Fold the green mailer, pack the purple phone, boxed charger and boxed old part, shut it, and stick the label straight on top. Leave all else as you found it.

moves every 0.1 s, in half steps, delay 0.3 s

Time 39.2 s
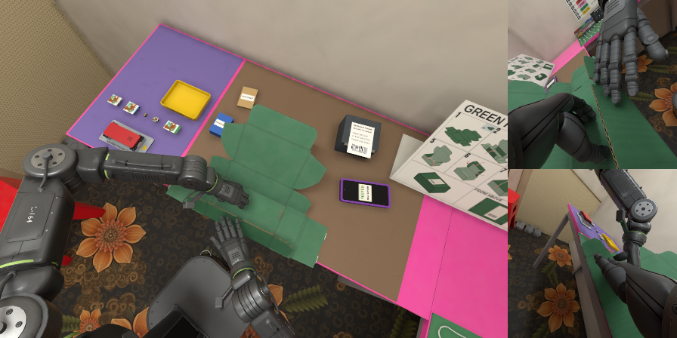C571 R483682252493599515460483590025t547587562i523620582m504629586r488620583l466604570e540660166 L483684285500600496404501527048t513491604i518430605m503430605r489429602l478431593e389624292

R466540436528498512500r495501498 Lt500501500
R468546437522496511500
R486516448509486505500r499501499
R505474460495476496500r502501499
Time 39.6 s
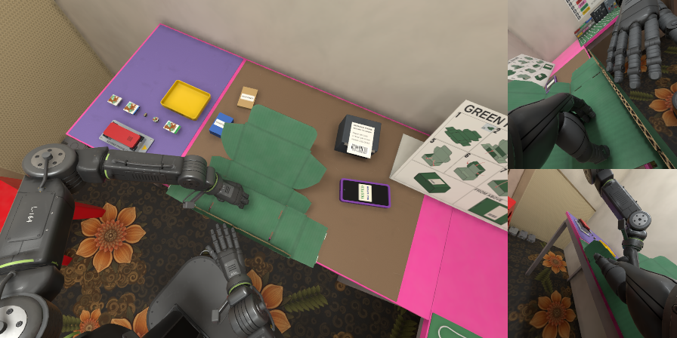C571 R479685245488595528461470587025t547587562i523620582m504629586r483624579l466604570e539663157 L483684285500600496404501527048t513491604i517430605m503430605r489429602l478431593e389624292

R521442471484468489500r503501499e582430540
R529432473479464488500r503500500
R548432477480468490500
R572436481484476491500
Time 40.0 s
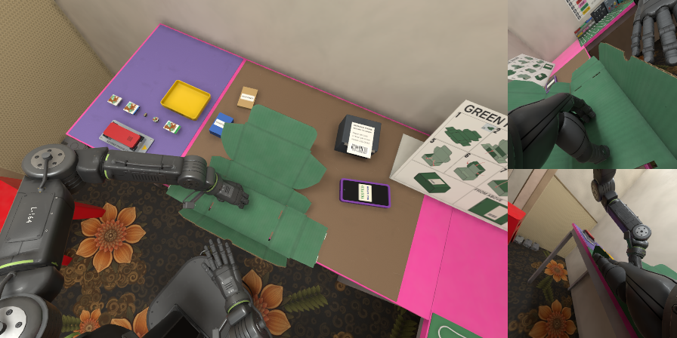C571 R477685236484594531453465581025t547587562i523620582m504629586r483623580l466603571e540661145 L483684285500600496404501527048t513491604i517430605m503430605r489429602l478431593e389624292

R598448493489490495500
R612460501494500498500r500501498
R621468508498506499500
R622470510498508499500r500501498 Lm500494503
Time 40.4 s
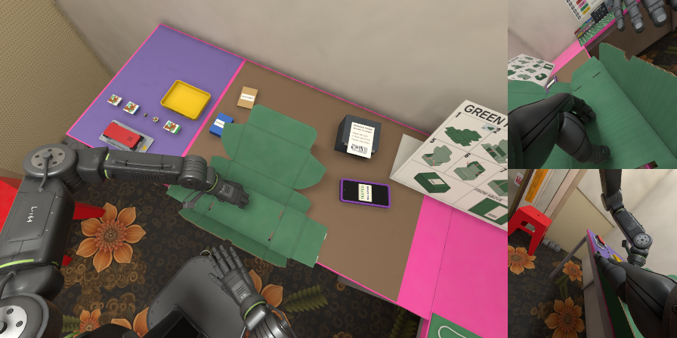C571 R487674232487597518437478574025t547587562i523620582m504629586r485621583l466603571e555646151 L483684285500600496404501527048t513491604i517430605m503430605r489429602l478431593e389624292

R622472510500508500500
R621474514500508500500 Lt500501501
R619478522503506503500
R616486531505506504500r500502497 Lt500499500
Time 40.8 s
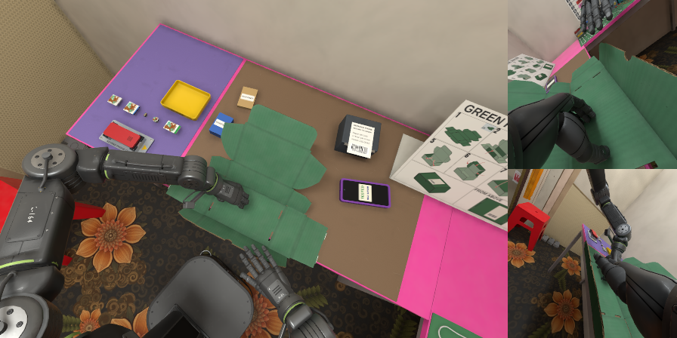C571 R509668233487598517439479577025t547587562i523620582m504629586r485620584l466603571e562632143 L483684285500600496404501527048t513491604i517430605m503431605r489429602l478431593e389624292

R614492543508504507500 Ll499497499
R611498555510502507500 Li500502500m500498501
R607500560512500508500 Li501500500m500499500l499499499
R603502561512500508500 Li500499500m500498500l499497499
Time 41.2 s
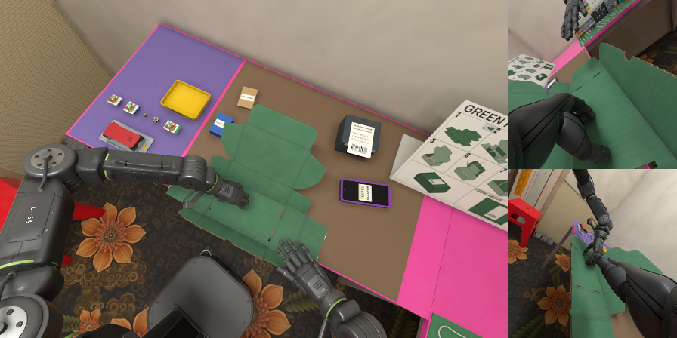C571 R531664238486597519443476578025t547587562i523620582m504629586r485620585l466603571e563626139 L483684285500600496404501527048t513492605i517430605m503431606r489429602l478431593e389624292

R591502553511502505500 Li500499500
R576504547509502505500 Ll499496498
R555502535508502502500
R535502523
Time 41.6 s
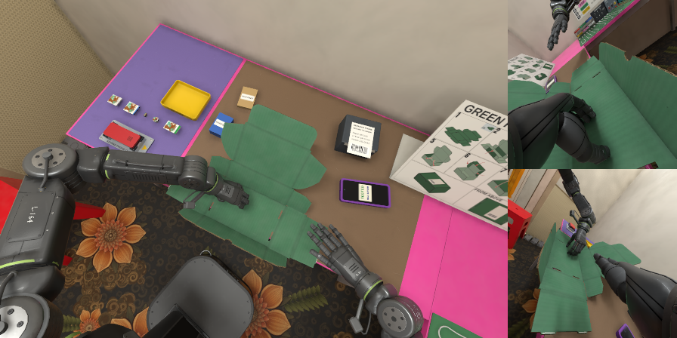C571 R551664249480594526444467576025t547587562i523620582m504629586r486620585l466603571e563630147 L483684285499600496404500527048t513491604i518431605m503431605r489429602l478432593e389624292

R518502511
R505502506500500500500 Lm500497502
R499500502
hold
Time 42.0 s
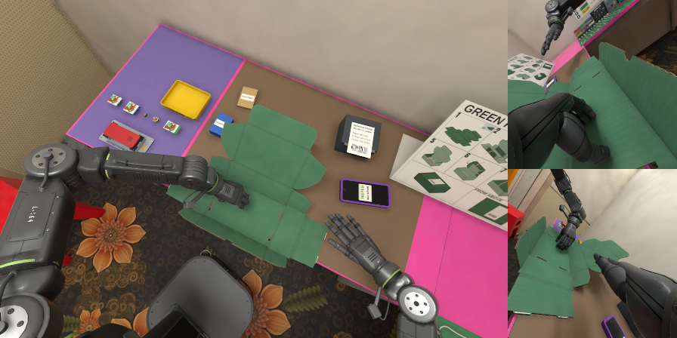C571 R560664255478593530446463575025t547587562i523620582m504629586r486620585l466603571e562633155 L483684285499600496404500527048t513491604i518430605m503431604r489429602l477431593e389624292

Lt499501500
Re504492501
Re509478498
Re513466499
Re515460500 Lm501496502
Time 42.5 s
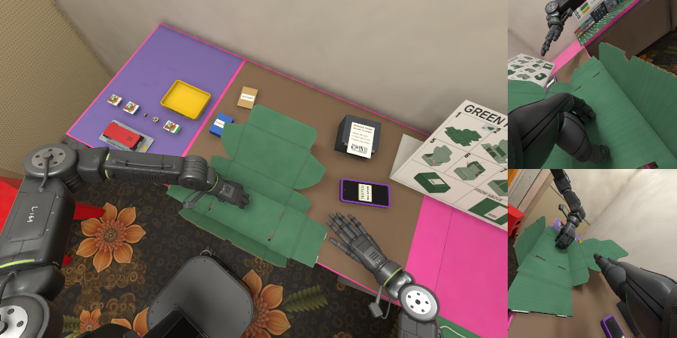C571 R561664255478593530446462575025t547587562i523620582m504629586r486620585l466603571e562633156 L483684285499600496404500527048t513491604i518430605m503431605r489429602l477431593e389624292

Re514458502
Re512458501
hold
hold
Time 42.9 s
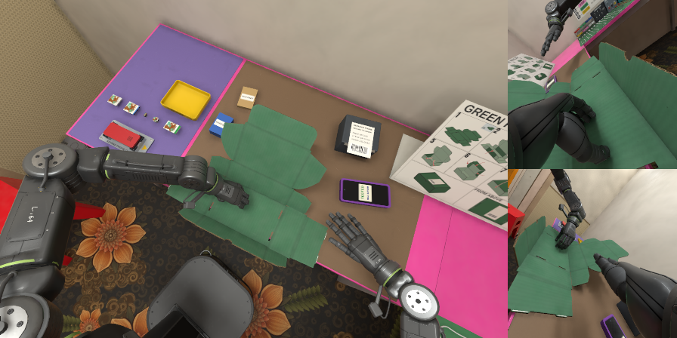C571 R561664255478593530446463575025t547587562i523620582m504629586r486620585l466603571e564628156 L483684285499600496404500527048t513491604i518430605m503431605r489429602l477431593e389624292

Lm500495502
hold
Lm500495503
hold
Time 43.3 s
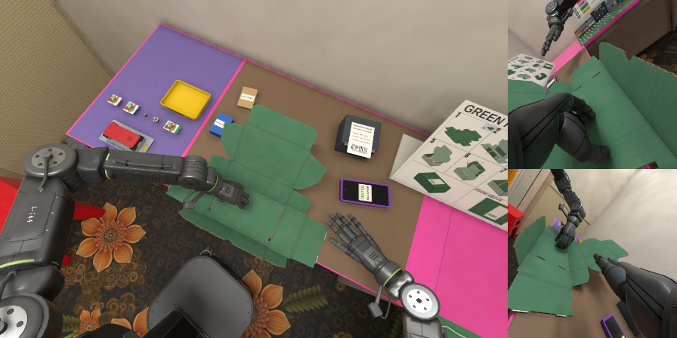C571 R561664255478593530446462575025t547587562i523620582m504629586r486620585l466603571e565622156 L483684285499600496404501527048t513491604i518430605m504431605r489429602l477431593e389624292

Rr500501499
Rt500498502i500497504m500493507r500500499
Rt499493509i501488511m500457521r501477515l501493507 Lm500494502
Rt494487513i502483514m500417505r504432511l506461517 Lt501500500
Rt486483514i502480515m501415464r506414478l513433499
Rt482485511i501484510m501448448r505439449l514438469
Rt488490504l516468459 Lt500499500
Rt493498499i499493502l506495473 Lm500494502l500498499
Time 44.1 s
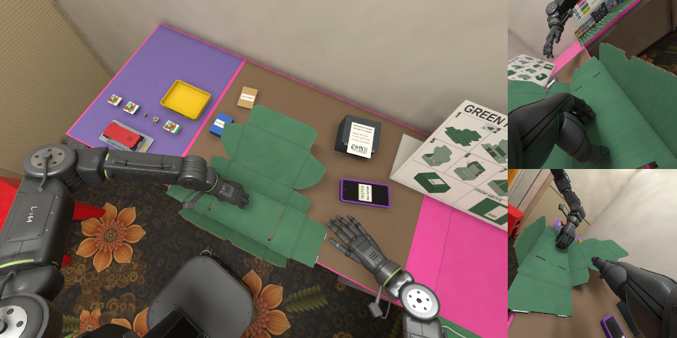C571 R561664255478593530446463575004t545581571i524610592m503585606r487593601l468592581e565622156 L483684285500600496404501527048t512492604i518430605m503431605r489429602l477430593e389624292

Rt499498500m500501496l500500492 Ll500498499
R501502504t500498500i500499500r500500498l500500497
R499516525502500501500 Ll499497499
R498534549504500501500 Lm500493502
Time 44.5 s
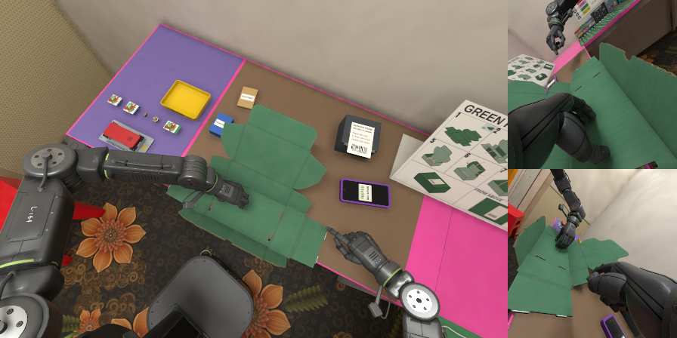C571 R561664255478593530446463575000t528567579i524594602m504533555r492531551l482531549e565622156 L483684285500600496404501527048t513492604i518430605m503431605r489429602l477430593e389624292

R499552575505502504500
R497566589505502504500e469540599
R496584580506502502500e461546599
R491596560e455548585
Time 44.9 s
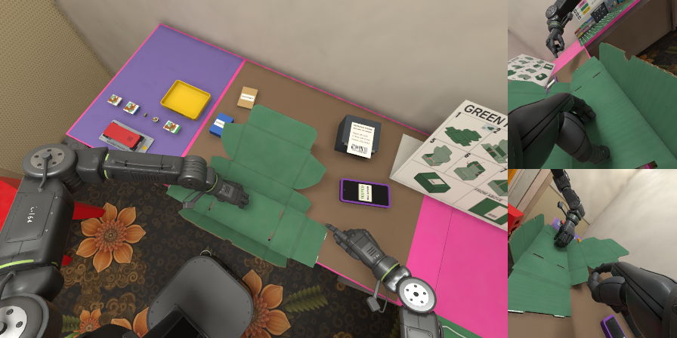C571 R561666258478592531446462575000t528566579i524593602m504534553r492531549l482531546e564624160 L483684285500600496404501527048t512491604i518430605m503430605r489429602l478431593e389624292

R474584538e462544553
R457558521e477532522
R449520498501500498500e501512484
R446488478499496498500
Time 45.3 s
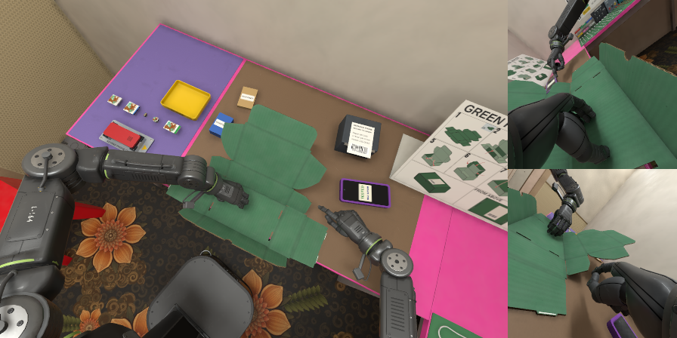C571 R560679272475591534447458574000t528565579i524593602m504534553r492531549l482531546e558633177 L483684285500600496404501527048t513491604i518430605m504430605r489429602l478431593e389624292

R452470459495494496500
R452466449491492495500
R447468451488498492500 Lt500501500
R440470462484508489500
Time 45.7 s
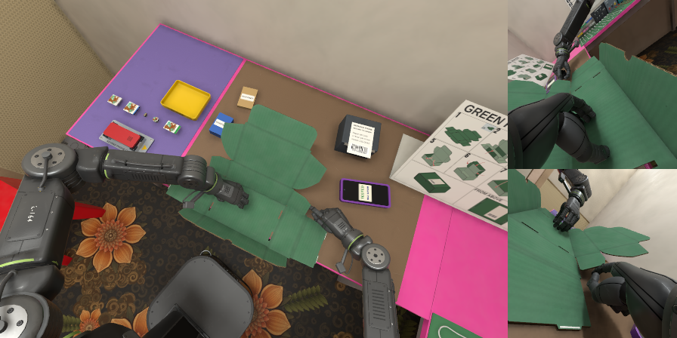C571 R552687275476591534446459574000t528565579i524592602m504534553r492531549l482531546e557636177 L483684285500600496404501527048t513491604i518430605m504430605r489429602l478431593e389624292

R437478473486522492500e528432477
R439486482487532494500e524418497
R448492487492534498500e518416511
R457494492494532498500e510428524
